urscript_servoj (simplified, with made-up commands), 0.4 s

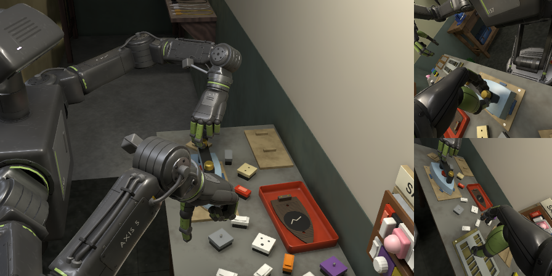R joints 129 78 -95 120 108 -78 11, 378 -276 212, 0 0 -100, 82 57 0, 68, tips 15 5 125, 24 88 126, 6 88 126, -10 40 66, -21 39 59. L joints 99 38 -86 86 132 -89 -73, 438 116 127, 1 -1 -100, 56 83 0, 15, tips 15 -30 124, 25 -60 126, 7 -61 126, -11 -43 56, -22 -42 51. Torso joints 270. Base. Camera 271 -856 782, 15 82 -55, 99 -16 3
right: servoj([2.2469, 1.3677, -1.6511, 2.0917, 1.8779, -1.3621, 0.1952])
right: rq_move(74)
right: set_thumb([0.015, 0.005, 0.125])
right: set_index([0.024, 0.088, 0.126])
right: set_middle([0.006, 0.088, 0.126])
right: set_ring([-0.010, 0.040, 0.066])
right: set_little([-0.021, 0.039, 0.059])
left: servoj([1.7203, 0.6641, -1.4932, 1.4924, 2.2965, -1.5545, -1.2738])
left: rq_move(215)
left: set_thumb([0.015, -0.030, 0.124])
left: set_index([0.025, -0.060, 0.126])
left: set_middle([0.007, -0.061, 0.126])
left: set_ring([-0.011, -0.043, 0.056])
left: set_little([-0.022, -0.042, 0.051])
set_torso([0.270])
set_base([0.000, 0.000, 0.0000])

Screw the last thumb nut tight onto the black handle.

right: servoj([2.2462, 1.3677, -1.6514, 2.0910, 1.8782, -1.3614, 0.1943])
right: set_middle([0.006, 0.089, 0.126])
left: servoj([1.7652, 0.3990, -1.5901, 1.2333, 2.3142, -1.9918, -1.9821])
left: rq_move(254)
left: set_thumb([0.014, -0.044, 0.120])
left: set_index([0.023, -0.050, 0.123])
left: set_middle([0.006, -0.051, 0.122])
set_base([0.000, 0.000, 0.0002])
